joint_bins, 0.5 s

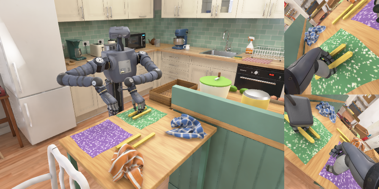R joints 59 77 -57 110 76 -59 14, 523 -353 73, 0 0 -100, 95 33 0, 36, tips 15 21 124, 21 72 126, 4 72 126, -13 73 122, -27 74 109. L joints 75 -10 -86 76 38 -93 89, 535 -162 19, 0 0 -100, -99 -10 0, 19, tips 15 -30 125, 21 -64 125, 3 -63 124, -13 -63 122, -28 -61 110. Torso joints 644. Base. Camera 1550 -850 679, -74 54 -40, 59 81 -2

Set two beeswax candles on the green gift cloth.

128 128 128 128 128 128 128 97 128 128 128 128 128 128 128 128 128 128 128 128 128 128 128 128 128 128 128 128 128 128 72 129 132 128 128 123 128 128 123 128 128 122 129 128 124 128 128 128 128 128
